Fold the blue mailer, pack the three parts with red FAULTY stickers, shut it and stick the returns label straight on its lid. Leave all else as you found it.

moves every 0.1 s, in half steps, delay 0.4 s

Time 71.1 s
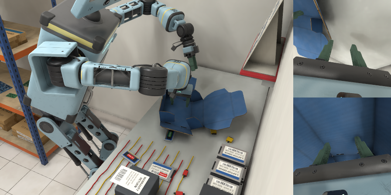C534 R537693516505597523403500524065e502611438 L565662562527589464540523589047e498596636

R523514545500512500500 L540502491521502494500
R527516553500514500500 L534502490517500497500
R531516560500514500500 L521502494510500498500
R532516562500516500500
R531516564500516500500
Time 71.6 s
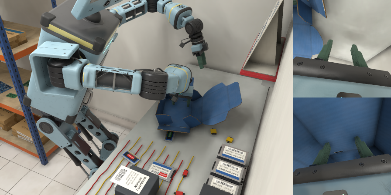C534 R541696525507596528403500526065e503617444 L576661560531594482542504591050e506591623

R532516562500516500500e494518580
R529516554501514498500e492516572
R518508540503510499500e492510547
R505486516502504501500
R489468490500500500500 L502502501
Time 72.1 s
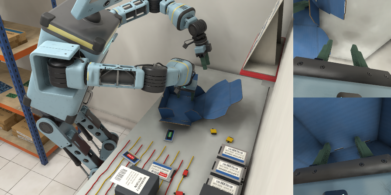C534 R549696540511596526408500539065e503621463 L578661559531594486542499591050e508591620

R469464463501498498500
R453480446 L495504491
R457502439 L487518476
R467518448e500488445 L483530463
R484528474 L482534460
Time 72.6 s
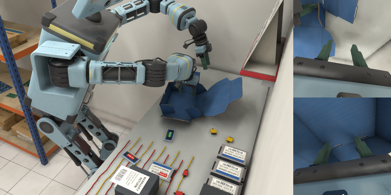C534 R548691541512596526409500542065e504617462 L578661560531594486542500591050e508591620

R495526493 L484528465
R500522500 L491514482
R500520500
R500520500
R500524500
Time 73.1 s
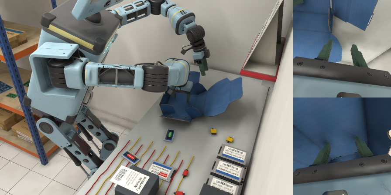C534 R541695531512596527409500542065e504615450 L574667551531594486542499591050e511593616

hold
hold
hold
hold
L506502501
hold
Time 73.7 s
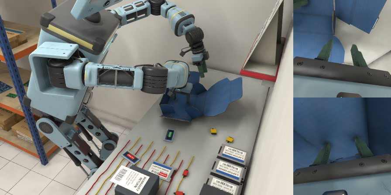C534 R541696531512595527409500542065e504616450 L574668550531594486542499591050e511593616

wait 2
L493520479500486500500e509494478
L485542457500472500500e518498453
R500524500 L495562460500476500500e523516449
L510570476500488500500
L516556490
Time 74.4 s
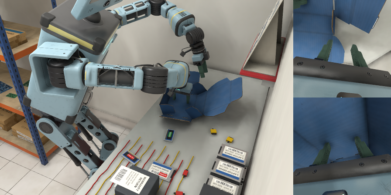C534 R541696531512595527409500542065e504616450 L574668550532594486541500591050e512593614

L513542495
L510518498
L504508500
hold
L504502502500498500496
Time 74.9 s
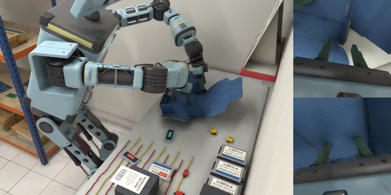C534 R541696531512595527409500542065e504616451 L574683543533594491527499596050e517599604

hold
L503500499500500500496
hold
L502502501500500500496
L502502501
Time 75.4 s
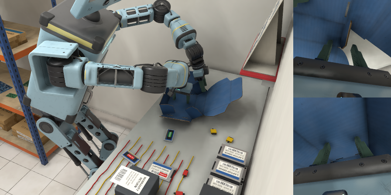C534 R541696531512595527409500542065e504616451 L575685542533594491527500596046e517600604

L502502501499500502496
hold
L504502502500500500496
hold
L503502499500500500496
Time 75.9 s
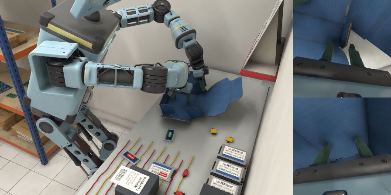C534 R541696531512595527409500542065e504616451 L575685542533594491527499596033e517600604

hold
L502502501500500500496
hold
L504502502500500500496
hold
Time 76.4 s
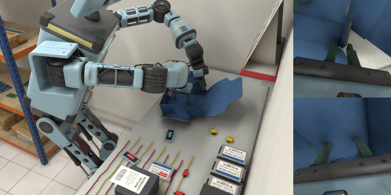C534 R541696531512595527409500542065e504616451 L575685542533594491527500596026e517600604

L503502499499500502496
hold
L502502501500500500497
hold
L504502502500500500497
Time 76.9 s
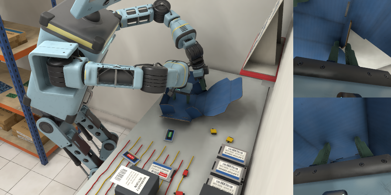C534 R541696531512595527409500542065e504616451 L575685542533594491527500596013e517600604

hold
L504502502500500500497
hold
R499520497
R499498497
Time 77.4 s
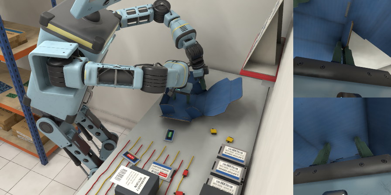C534 R541696531512595527409500542065e504616451 L575685542533594491527500596005e517600604

R496476489499498502500
R485470463500486500500 L504502502502500501506
R474484436500474500500
R477510442500478500500 L499502497
R487526467500488500500e497508474 L498502499
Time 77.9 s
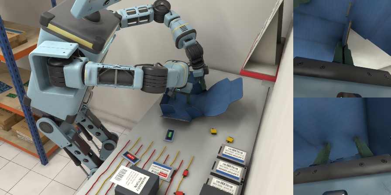C534 R541695531512596527409499542065e504615449 L575685542533594490527500596002e517600605

R495528488 Le501496498
R499522497 L496502503499500497500
R501518498 L484502505496498485500e492500525
R500524500 L470504507493500474500e485512548
L457510510494502481500
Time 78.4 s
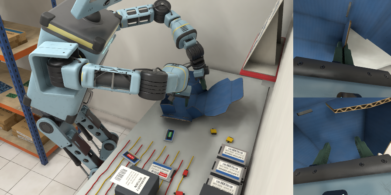C534 R537696519508596528404500527065e503615438 L575685542533594491528500596002e517600604

R501524498 L450518511495500491500
L448530510498502495506
L448542510499502497500
L453554510499502497500
L461556507499504497500
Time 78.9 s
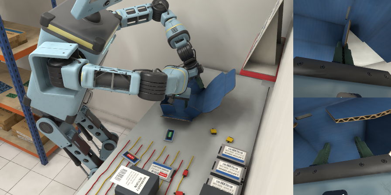C534 R537696519508595529404500527065e502615438 L570683544550586487527499596003e513601614

L472546502
L479536501502502505500
hold
hold
R503480495495500502527 L493520501
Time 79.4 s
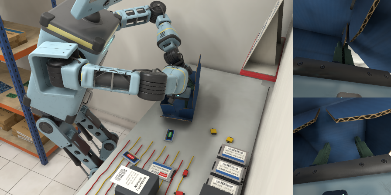C534 R537696519508595529404500527065e502615438 L560689547558580485526499596003e511607620

R504436491489500504500 L497518501
R506400492488500503500e502434505 L499514502
R502402483487500505500e497430501 Le504496493
R493430454487500505500
R486466424489500504500
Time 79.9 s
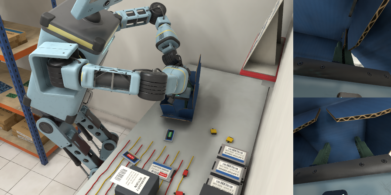C534 R537693518507596526404499527076e503611438 L560690547557581484526500596003e511607620

R481508413488500505500
R482532424488500505500e486500460
R490538457492500503500
R498532486
R500520500
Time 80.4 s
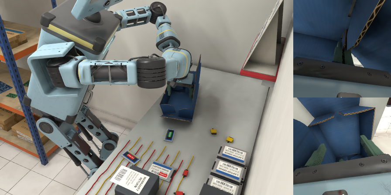C534 R535675506504599515404500527092e499600429 L560690547557581484527500596003e511607620

R500516500499500502496
R500518500
R502520501499500497496
R503524504
R502526505498500499496
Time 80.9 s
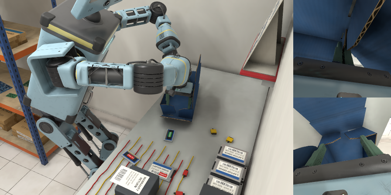C534 R534680498502599511404499527091e499601427 L560690547556581484527500596003e511606619

R500526509
R500520509498500499496
R500522509
R497520512502498501496
R497520512
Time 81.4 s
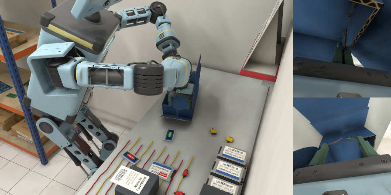C534 R535682498502599510404499527077e499602428 L559690546556581484527500596003e511606619

R495520511503498504496
hold
hold
R494518513504496506497 L502504501501500503515
L499490502500500504500
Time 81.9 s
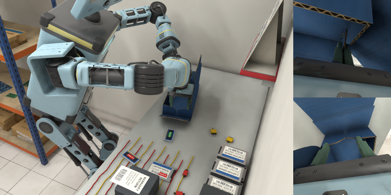C534 R536683498505599509404502528068e499602428 L559690546556581484527500596003e511606619

R495520511 L493456510492502512500
L481424520483504521500e458466567
Re503510504 L473410523478506527500
L470414525477508529496
L483424543477508529500
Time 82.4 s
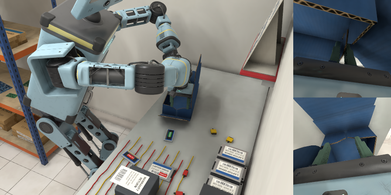C534 R536683499504599509404502527065e500602429 L559688547554583483528501596018e509604622

L494452566477506529497
L513474582475506528500
L525498590477508529497
L528522587477508529500
R494518504502500505500 L524542574478506527497
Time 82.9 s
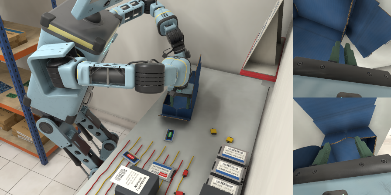C534 R536683499505599510404502527065e500602429 L553666556532587463530528591010e494597640

L515570543483504521500
L504584511489504513500
L499558497
L501522498497500501500
hold
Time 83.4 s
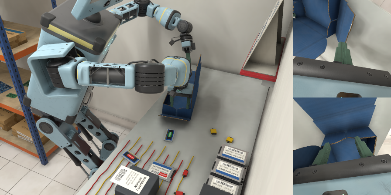C534 R536683499505599509404502527065e500602429 L558670578508582444524553581000e489608646

L500502500
hold
hold
hold
L498502499
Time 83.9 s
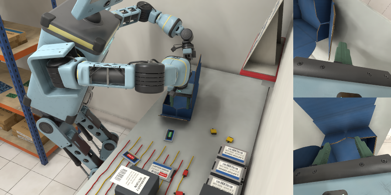C534 R536683499505599509404502527065e500602429 L558680578504580440523557578000e491612644

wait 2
L503500499
hold
R494520504 L501496494
R494522504 L496488485e504486497
L490476471500500500507
L488464456
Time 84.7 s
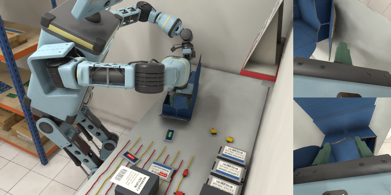C534 R536683499505599510404502527065e500602429 L558680578504580440523557579000e491611645

L486464451504500500516
L488472452511500496500
L488484452516500495518
L488492452518500495500
L489498454516500495510e526468470
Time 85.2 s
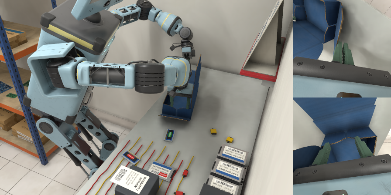C534 R536683499505599509404502528065e500602429 L555674570505580441523557579011e492607644

L492504458514498494500
L493508463512498493500
L493516468510498494500
L496522471505498494500
L499526475504498493500
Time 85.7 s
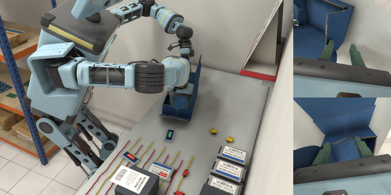C534 R536683499505599509404502528065e500602429 L552670557509588453525544586044e498599637

L503528484503498490503
L504530491500496491503
L506526496499496493500
hold
R494522504
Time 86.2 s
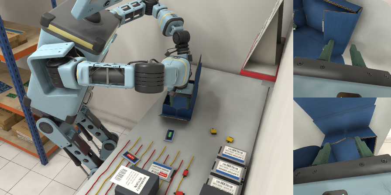C534 R536683499505599509404503528065e500602429 L550675550516590459526536590044e502598632

hold
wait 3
L505512498500498496495e502514501
L509520495498496490490e501522503
L508522497497494488500
L511520496500494487500
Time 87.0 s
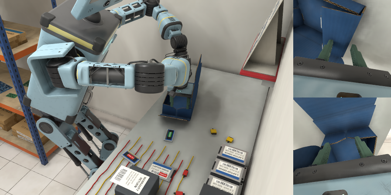C534 R536683499505599509404503528065e500602429 L551678548521589459526535590047e502599631

L504522495512496484500
L504516493523496480500
L505516494528498478500
L509518495529498477500
L512522497529498477500
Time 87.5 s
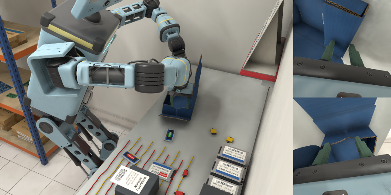C534 R536683499505599509404503528065e500602429 L552682547531586460526533591037e503602631

L513522500528500476497
L513522504525500477500e523512458
L513520506518500477491e517512470
L514522507509502482500e506526492
L513530504502502487492e500540504
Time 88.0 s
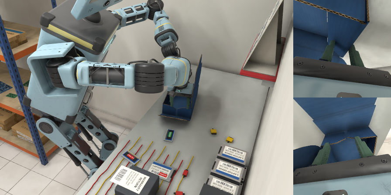C534 R536683499505599510404502528066e500602429 L553685546550585483528502596038e510603621

L512538508499500493500e498540504
L506546505499500497495e501534498
L505530504
L503514504
L503502504
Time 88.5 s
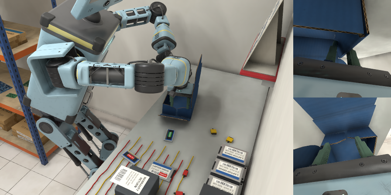C534 R536683499505599510404502528065e500602429 L555688548564576491528487595023e511609619

hold
L503500504
L503500504500500500491
L503500504500500500491
L503502504500498500482
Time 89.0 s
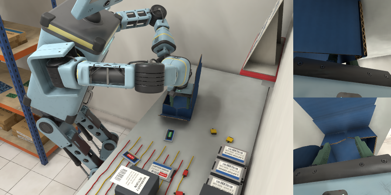C534 R536683499505599510404502528065e500602429 L556692549565576491528488595018e511611620

hold
hold
L506514505
L508520506510496498500
L508518506
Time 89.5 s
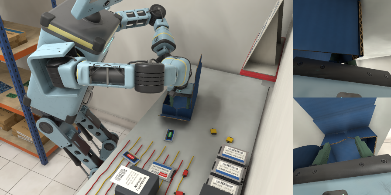C534 R536683499505599510404502528065e500602429 L556691549564576488529491595011e510611622

L508516506
hold
hold
R497512501 L509516504511496492508
R497504501 L512516503509496487500
R499502502 L512520503508496488508
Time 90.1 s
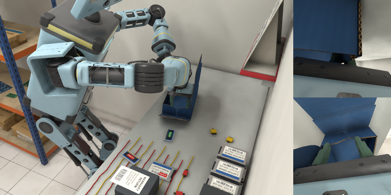C534 R536683499505599510404502528065e500602429 L556692549563576486530493595011e510611622

R499502502 L510528503505496494508
L510532503
L508534502
L507536504
L507538504504496495510
L507538504504496495506e509518482
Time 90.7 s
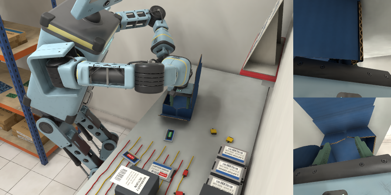C534 R535682499503599510404501527065e500602429 L556692549567573487529490595014e510613622

hold
L508534502
L508536502
hold
hold
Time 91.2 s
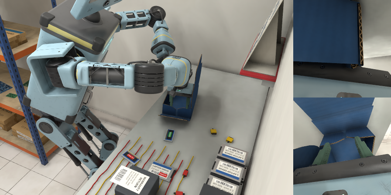C534 R535682499503599510404500527065e500602429 L556693549566574488529489595020e511612621

R502498501500500500507 L509526500501498494497
R502492501 L509518500
R502494501 L511516501500496491497
L511516501
L508522502500498491497
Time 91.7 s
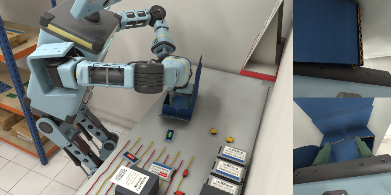C534 R535682500503599510404500527065e500602429 L556693549565575489530489595017e511612620

L508528502
L508532502
L508536502
L508538502
hold
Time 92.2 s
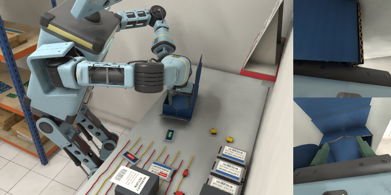C534 R535681500503599510404500527072e500601429 L556693549566575488529489595014e510612621

hold
hold
hold
R509504500
R510504498 L508538502
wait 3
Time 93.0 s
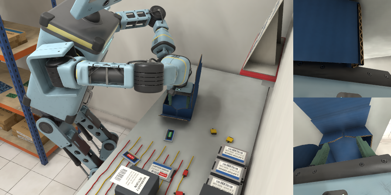C534 R534681500503599510404500527072e500602429 L556693549566574488529489595014e510612621

R496480500 L508532502
R485458499501502503497 L508526502
R485454495507514504500 L508524502
R490464488513528504497
R495470484515534505500
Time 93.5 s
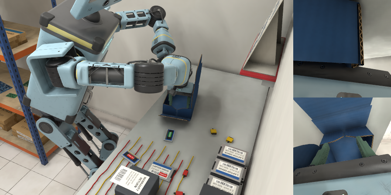C534 R534680500503599510404500527072e499601428 L556693549566574488529490595014e510612621

R495474482514536507497e479488461
R495478478514536507500e475486456
R494482472515534505497
R493490468515534505500
R495496464514534507497
